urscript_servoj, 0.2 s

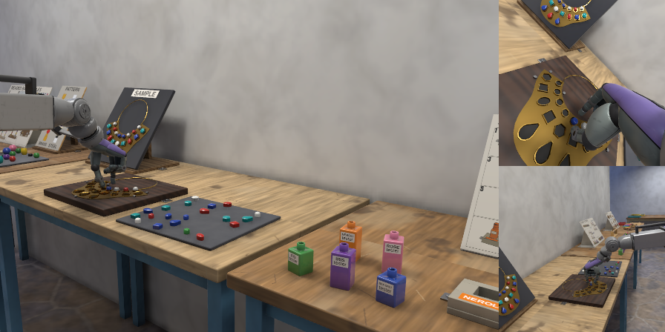R joints -10 85 133 -7 -48 12, 764 119 50, 0 0 -100, 100 0 0, 8, tips 15 28 122, 16 67 122, 7 36 84, -8 32 78, -18 33 68. Torso joints 589. Base. Camera -114 -868 363, 84 51 -21, 52 -86 0
servoj([-0.1670, 1.4761, 0.133, -0.1258, -0.8408, 0.2180])
rq_move(234)
set_thumb([0.015, 0.028, 0.122])
set_index([0.016, 0.067, 0.122])
set_middle([0.007, 0.036, 0.084])
set_ring([-0.008, 0.032, 0.078])
set_little([-0.018, 0.033, 0.068])
set_torso([0.589])
set_base([0.000, 0.000, 0.0000])

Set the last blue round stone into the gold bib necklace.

servoj([-0.1384, 1.5031, 0.126, -0.1084, -0.8663, 0.1877])
rq_move(232)
set_middle([0.007, 0.036, 0.087])
set_little([-0.018, 0.033, 0.070])
